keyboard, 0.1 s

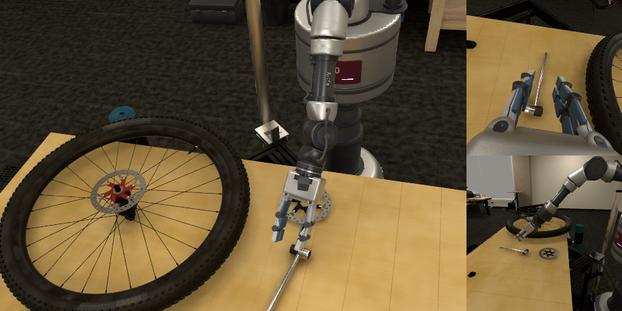R 9 950 652, -36 69 -63, -87 0 49, 46. Camera 1080, -10 70 70, 99 14 0

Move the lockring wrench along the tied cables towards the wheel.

> d1 r2 w1 z36
